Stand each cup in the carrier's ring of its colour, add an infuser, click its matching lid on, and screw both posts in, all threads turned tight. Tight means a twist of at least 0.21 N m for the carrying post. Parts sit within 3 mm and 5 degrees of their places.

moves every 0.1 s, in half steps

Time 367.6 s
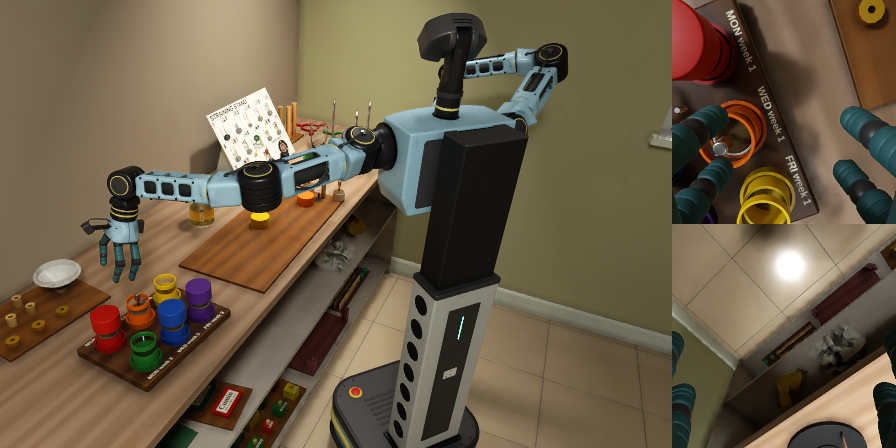C531 R597664676500600499409500458112t519434631i519566631m481566631r481434631e664590641 L376695509481597483436501577064t519540631i519460631m481460631r481540631e463636508

B521491500
hold
hold
hold
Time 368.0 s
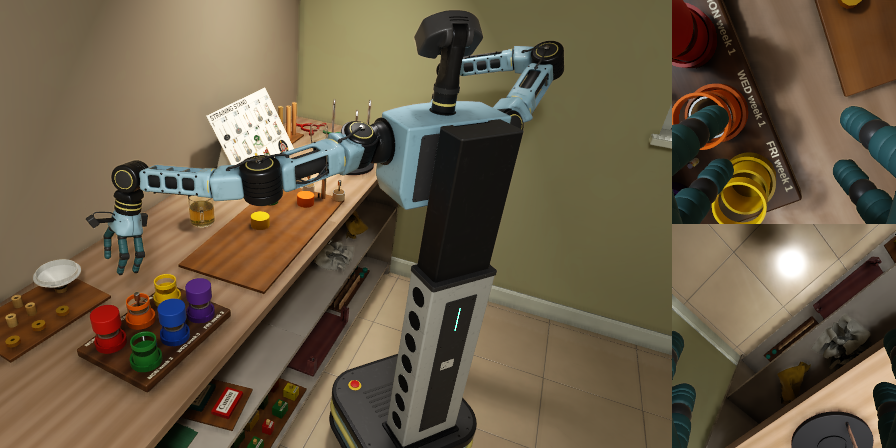C531 R597663680500600500409500458112t519434631i519566631m481566631r481434631e664591646 L377695513481597484436500577064t519540631i519460631m481460631r481540631e463636513

hold
hold
hold
hold
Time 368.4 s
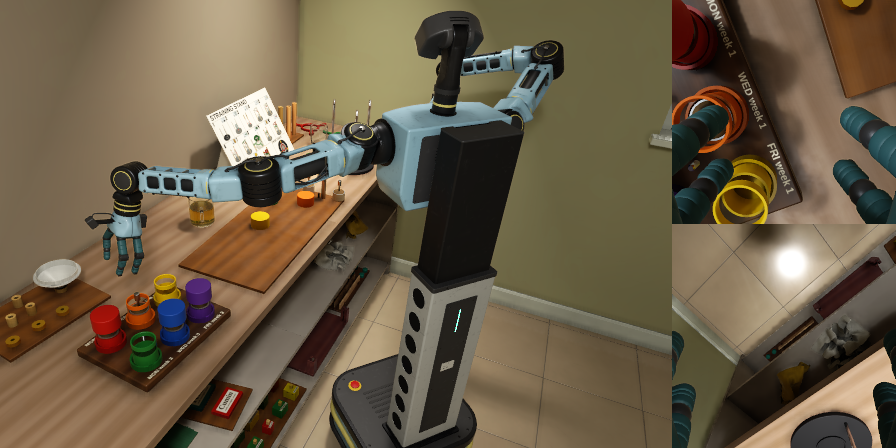C531 R597664680500600500409500458112t519434631i519566631m481566631r481434631e664590647 L376695513481597484436500577064t519540631i519460631m481460631r481540631e463636514

hold
hold
hold
hold
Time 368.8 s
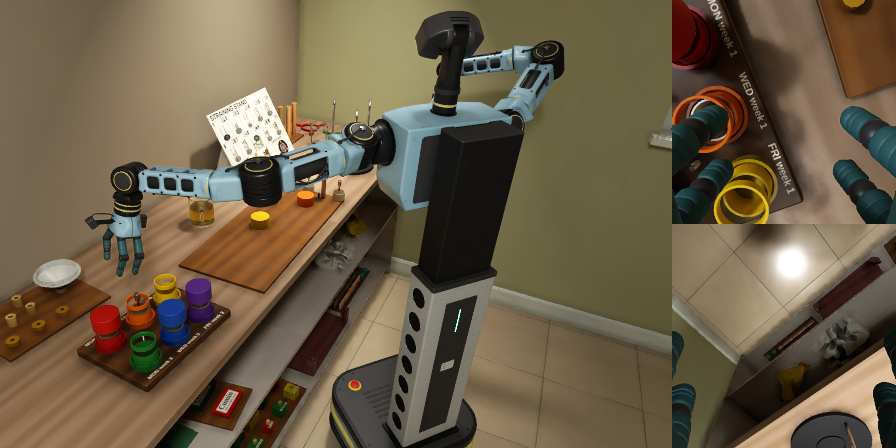C531 R597663680500600500409500458112t519434631i519566631m481566631r481434631e664590647 L376695513481597484436500577064t519540631i519460631m481460631r481540631e463636514

hold
hold
L509498512t500495500i500505500m500505500r500495500
L519498530t500499500i500502500m500502500r500498500
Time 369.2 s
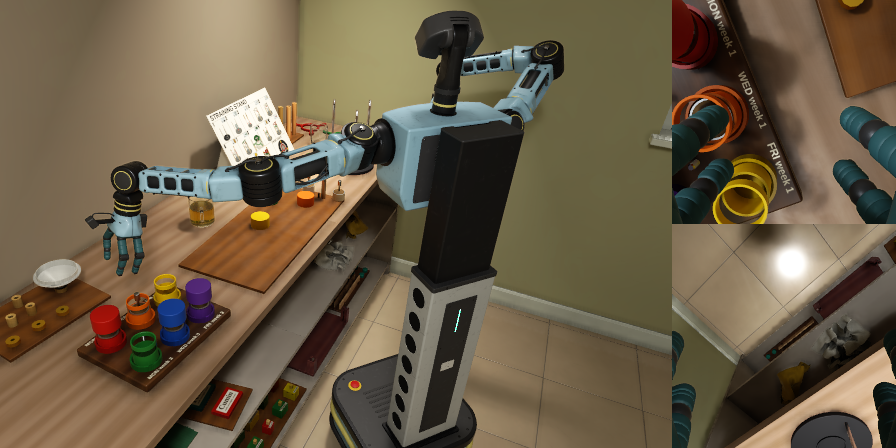C531 R597664680500600500409500458112t519434631i519566631m481566631r481434631e664590647 L376695513481597484436500577062t519539631i519461631m481461631r481539631e463636514

L536498563502504499500t500493499i500512499m500512499r500488499
L552498591502510499500t500495500i500505500m500505500r500495500
L564498613503516497500t500495500i500505500m500505500r500495500e522510475
L572496627503522497500t500495500i500503500m500503500r500497500e518510481
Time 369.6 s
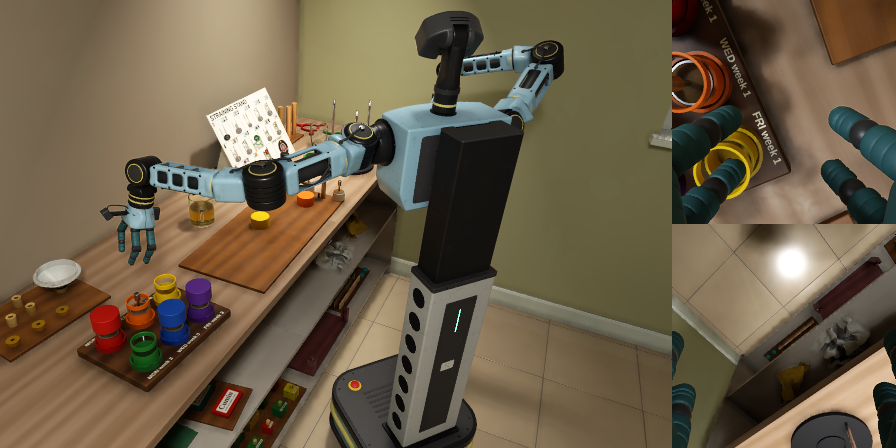C531 R597664680500600500409500458112t519434631i519566631m481566631r481434631e664590647 L382695525480597485439500579049t519533631i519468631m481468631r481532631e466636510

L576498633505524495500t500491499i500514498m500514498r500486498e508508492
L577498637505526495500t500498500i500502500m500502500r500498500e500502500
L579498636504526493500e492496508
L579498636504528493500e489498513
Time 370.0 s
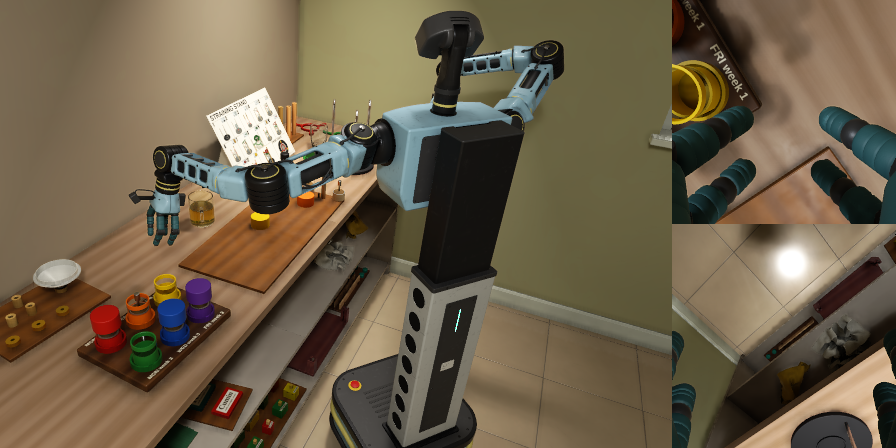C531 R597663680500600500409500458112t519434631i519566631m481566631r481434631e663590647 L393695546480597489450500586039t519528631i519474630m481473630r481526630e467637509

L581498635504528493500
L583498635505528495500
L583498635503526495500
L585498634502526493500
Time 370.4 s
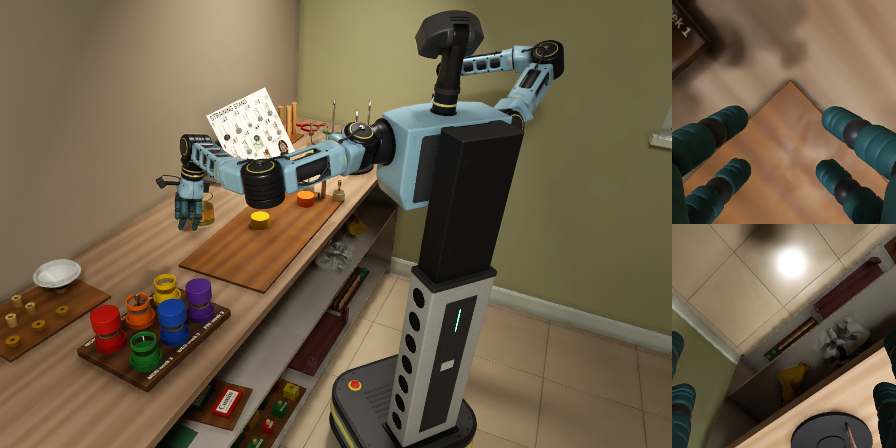C531 R597664680500600500409500458112t519434631i519566631m481566631r481434631e663590647 L405695568482598493463500593042t519529631i519472631m481471631r481528631e464636512

L586498632502526493500
L586498632504526493500
L588498631502526493500
L588498631502528493500
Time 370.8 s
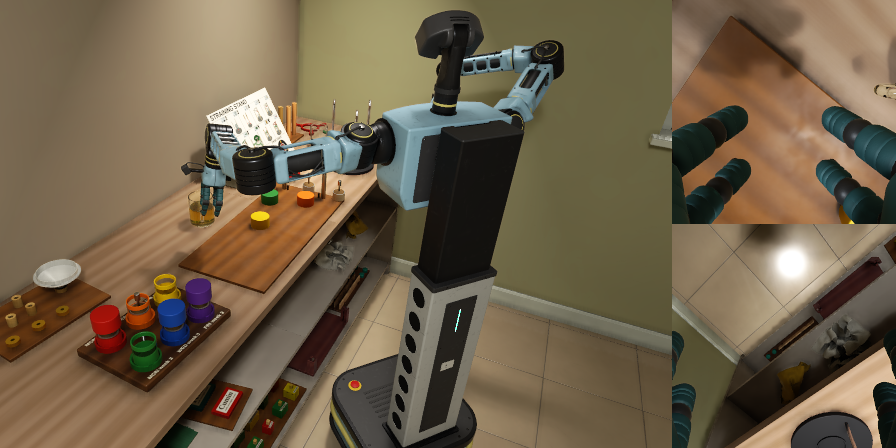C531 R597664680500600500409500458112t519434631i519566631m481566631r481434631e664590647 L416695586484599495474500597042t519529631i519471631m481471631r481529631e458632521

L590500631502528493500
L591500628502528493500
L593498628502526493500
Re496500501 L593498626502526493500e476468610
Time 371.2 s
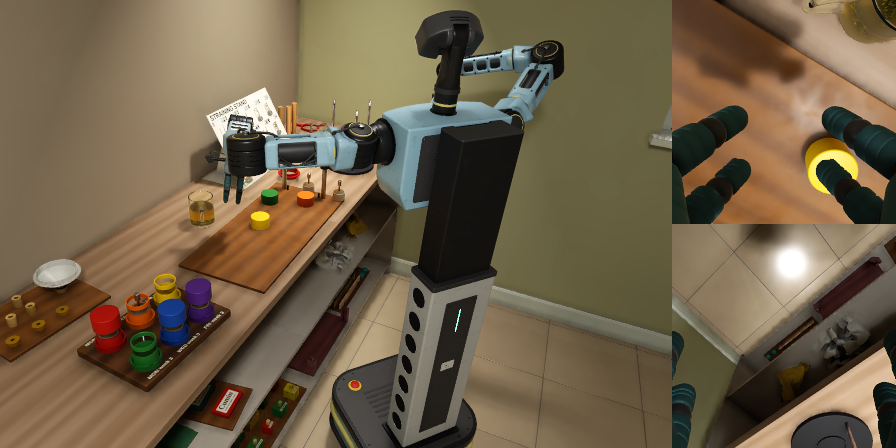C531 R597664680500600500409500458112t519434631i519566631m481566631r481434631e664590647 L431695609487599498490501600042t519529631i519471631m481471631r481529631e452628535

L595498625502526493500
L595498625502526493500
L597498625500526494500
L596498623500526494500
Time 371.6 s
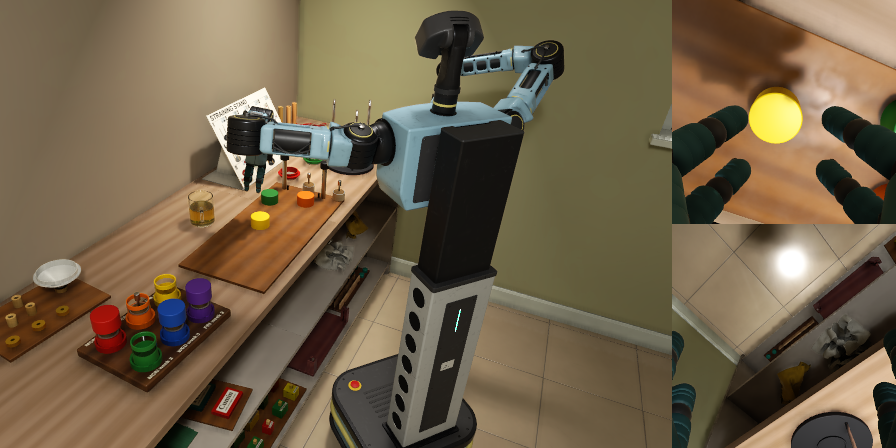C531 R597664680500600500409500458112t519434631i519566631m481566631r481434631e664590646 L445695629490599500504501600042t519529631i519471631m481471631r481529631e450623554

L598498622500528494500
L600498622502528493500e529484627
L602498621502528493500
L602498621501526496500
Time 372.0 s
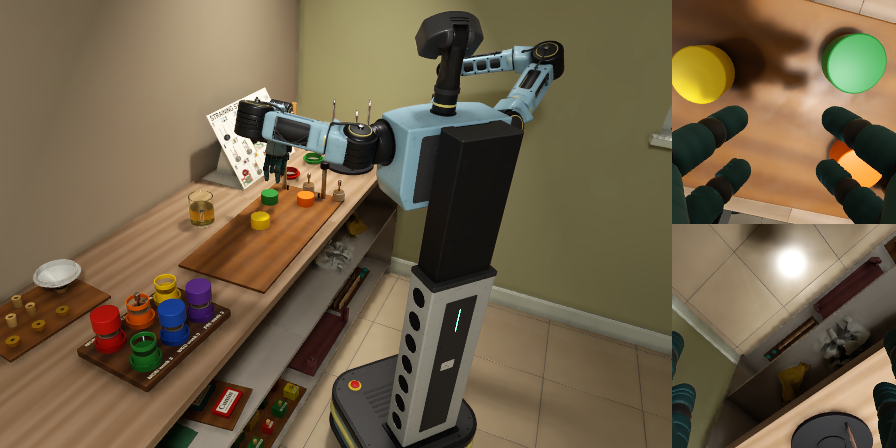C531 R597664680500600500409500458112t519434631i519566631m481566631r481434631e664591646 L459695645493600500517501599042t519529631i519471631m481471631r481529631e453621574

L601498619501526496500
L603502619501526496500
L603510617500526494500
L600518616500526494500
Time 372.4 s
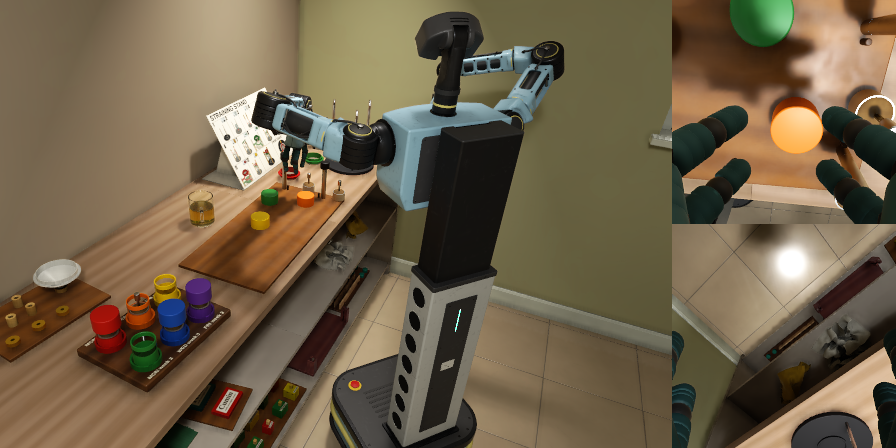C531 R597664680500600500409500458112t519434631i519566631m481566631r481434631e664591646 L476695667496600500532501595042t519529631i519471631m481471631r481529631e463622593

L594538607500526494500
L582554594501526496500
L560560567501524496500
L536554540501520496500
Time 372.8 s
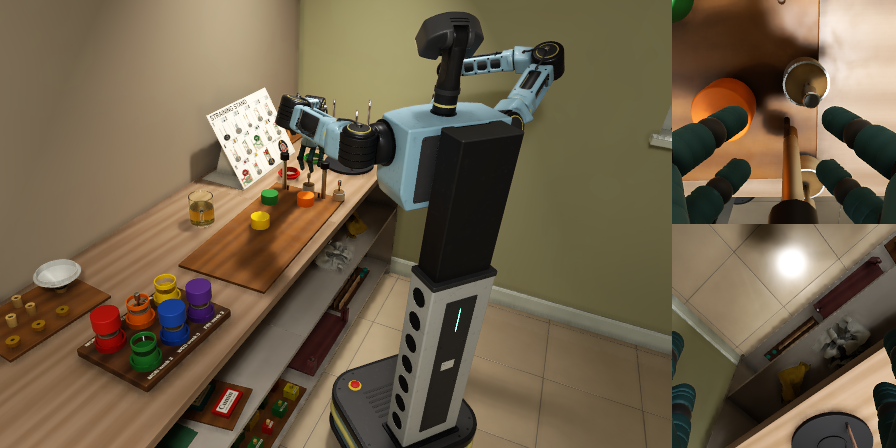C531 R597664680500600500409500458112t519434631i519566631m481566631r481434631e664591646 L489702682499600499545501589042t519529631i519471631m481471631r481529631e477629609

L515538517
hold
hold
L499502498
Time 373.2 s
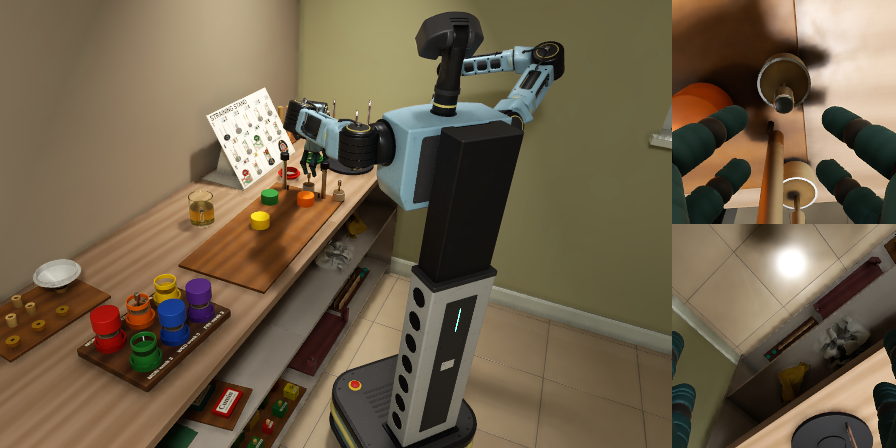C531 R597664680500600500409500458112t519434631i519566631m481566631r481434631e664591646 L491707685500600500550500587042t519529631i519471631m481471631r481529631e481633611

hold
hold
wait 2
L496498495
hold
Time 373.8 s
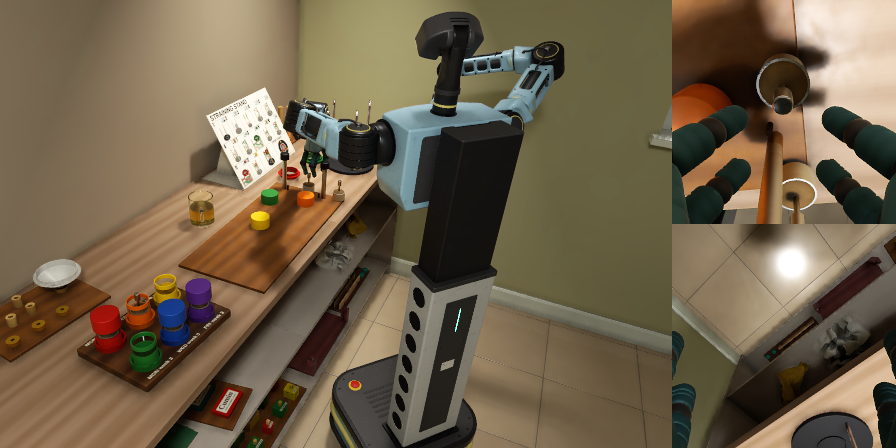C531 R597664680500600500409500458112t519434631i519566631m481566631r481434631e664591646 L491707685500600500550500587042t519529631i519471631m481471631r481529631e481633611

hold
hold
hold
L497512497t500488500i500511500m500511500r500489500
L497524497
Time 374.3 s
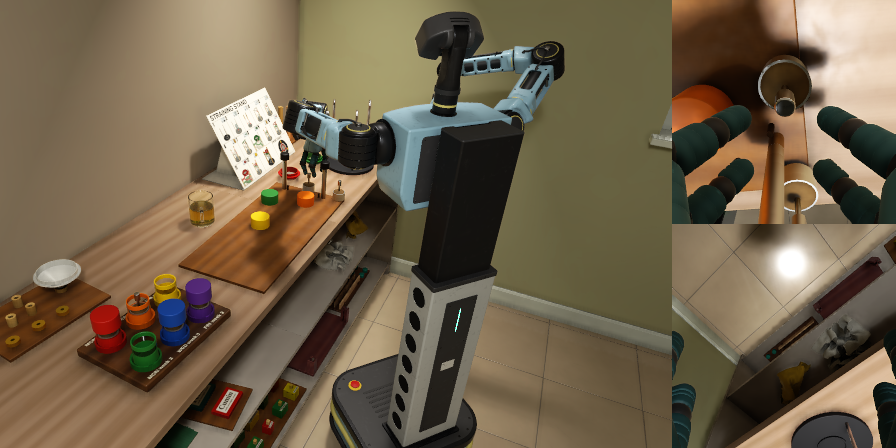C531 R597664680500600500409500458112t519434631i519566631m481566631r481434631e664591646 L491708685500600500550500587031t519523631i519476631m481476631r481524631e480633611

L497534497t500488500i500511500m500512500r500489500
L499532498t500497500i500505500m500506500r500495500
L499524498t500496498i500507498m500507498r500493498
Lt500495500i500504500m500504500r500496500
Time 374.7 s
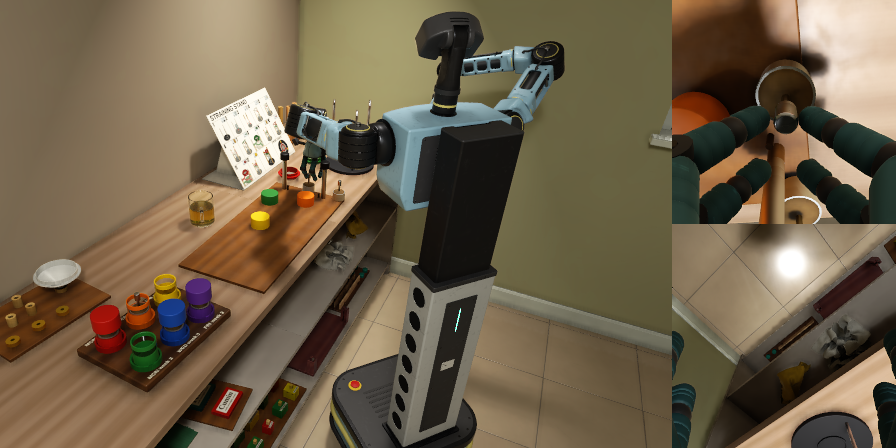C531 R597664680500600500409500458112t519434631i519566631m481566631r481434631e664591646 L490712685500600500550500587016t519516631i519484630m481484631r481516630e482636612

Lt500496501i500504501m500504501r500496501
Lt500502501i500500501
L501500496t500497498i500507497m500506498r500494498
Lt500491495i500515493m500513493r500487493
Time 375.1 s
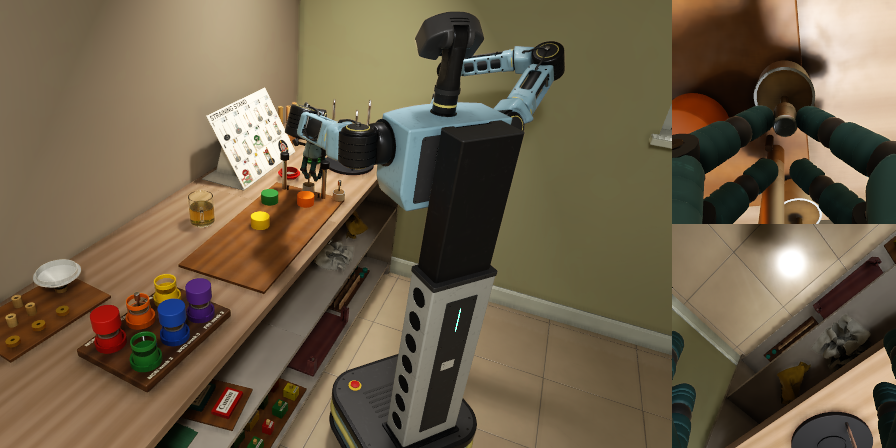C531 R597664680500600500409500458112t519434631i519566631m481566631r481434631e664591646 L491713685500600500550500587010t519514631i519487630m481490630r481510630e482636612

L499490496t500489495i500517492m500515492r500485492
L499478498t500489495i500518492m500513493r500487493
L496456501t500489495i500518491
L490434503t500487495i500520490m500513493r500487493
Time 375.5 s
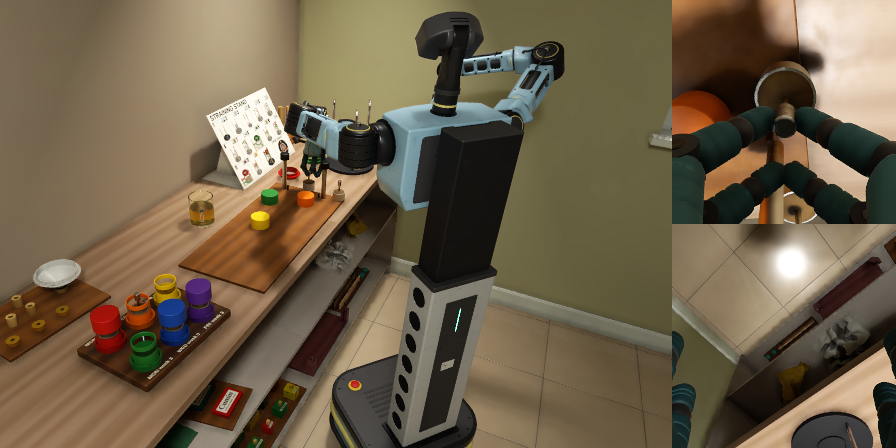C531 R597664680500600500409500458112t519434631i519566631m481566631r481434631e664591646 L490710685500600500550500587008t519512630i519488630m481494628r481506628e481635611

L481412493
L473396476
L461404440
L447424407e409444417
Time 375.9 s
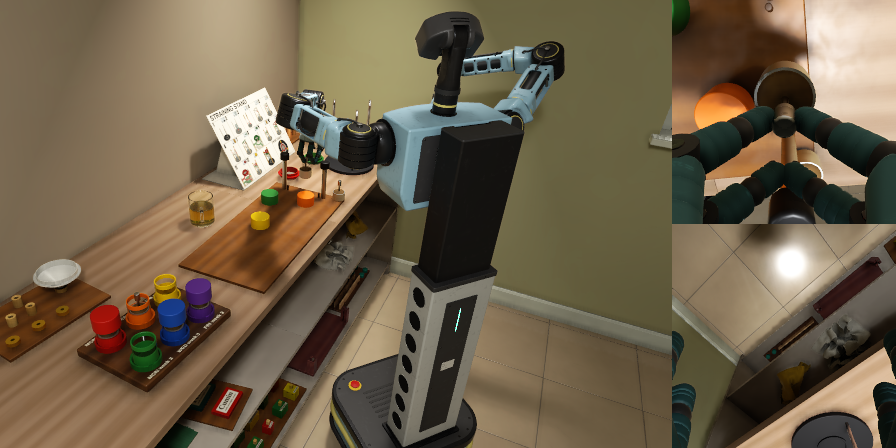C531 R597664680500600500409500458112t519434631i519566631m481566631r481434631e664591646 L486695681500600500550500587008t519512630i519488630m481495628r481506628e476627608

L438450378e401452396
L432468365
L430484359
L430492359
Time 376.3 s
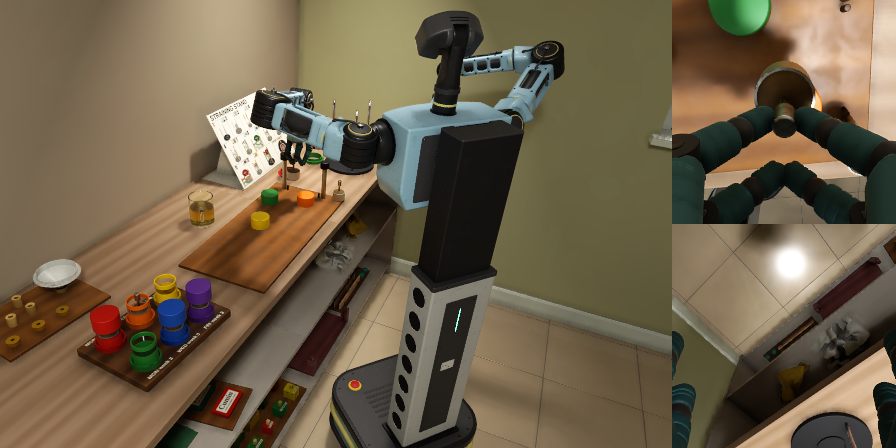C531 R597664680500600500409500458112t519434631i519566631m481566631r481434631e664590646 L476690661500600501550499587008t519512630i519488630m481495628r481506628e460620590

L432496359
L432498359
L432500359
L432502359
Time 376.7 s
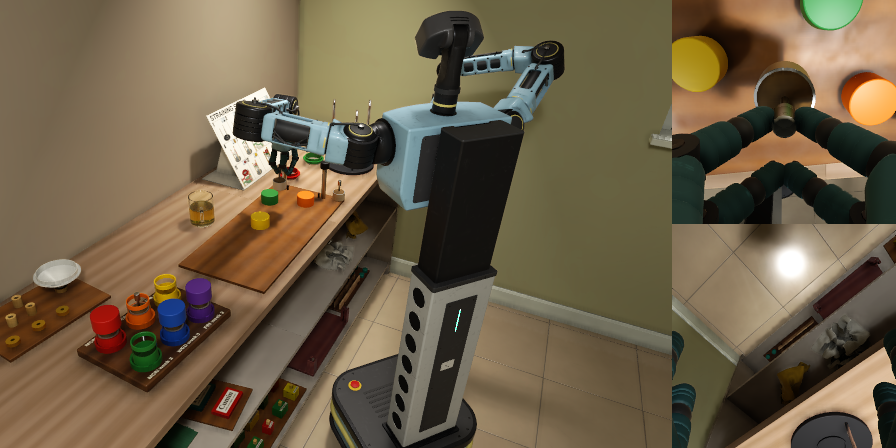C531 R597664680500600500409500458112t519434631i519566631m481566631r481434631e664590646 L466689643500600501550499587008t519512630i519488630m481495628r481506628e451621568

L430502359
L430500359
L430500359
L432500359
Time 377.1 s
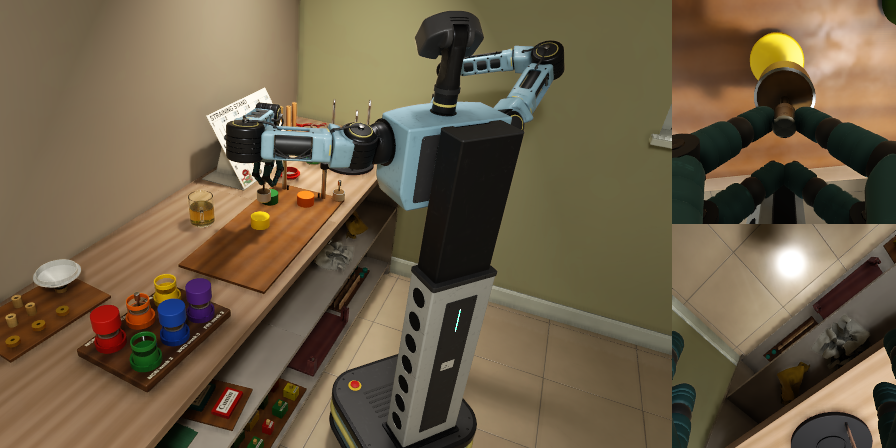C531 R597664680500600500409500458112t519434631i519566631m481566631r481434631e664590646 L456690621500600501550499587008t519512630i519488630m481495628r481506628e450625545

L432500359
L432500359
L432500359e554540379
L432502359e560542392
